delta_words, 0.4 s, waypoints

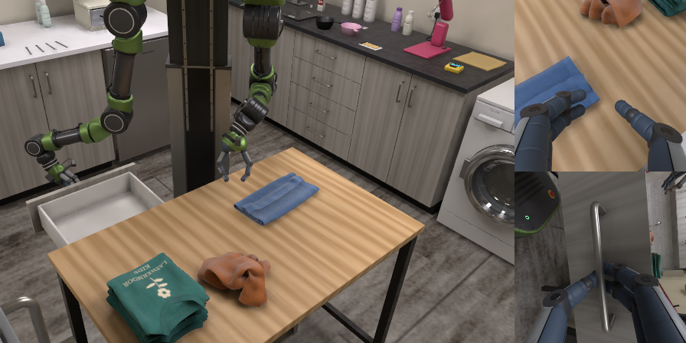R -626 1126 1493, 79 36 -49, 24 -93 -28, 0, tips 0 -5 146, 12 7 146, -12 2 144. L -29 919 1333, 6 82 -57, -99 0 -10, 39, tips 0 29 146, 12 -27 146, -12 -27 147. Base. Camera 1851, 3 56 83, 100 -5 0

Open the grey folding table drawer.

R left 12 up 1 away 13 tipaway 0t500512494i500488494m500487493 L right 0 tipaway 0 open 1t500500500i500500500m500500500 B500500500
